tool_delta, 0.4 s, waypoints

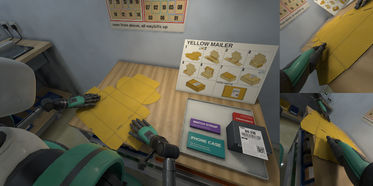R -43 645 268, -14 97 19, -57 -24 79, 28, tips 55 104 74, 26 141 100, 5 153 102, -17 145 98, -40 121 88. L -392 644 479, 19 97 15, -79 24 -56, 28, tips 56 -104 74, 26 -141 100, 4 -153 102, -17 -145 97, -40 -122 85. Base. Camera 1392, -7 73 68, 100 9 0

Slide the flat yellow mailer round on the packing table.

R481505507500500498499t500500500i501503495m500499502r500500500l499502497 L501501506500500497499t500500500i501497496m501500500r500500500l500500500 B500500500
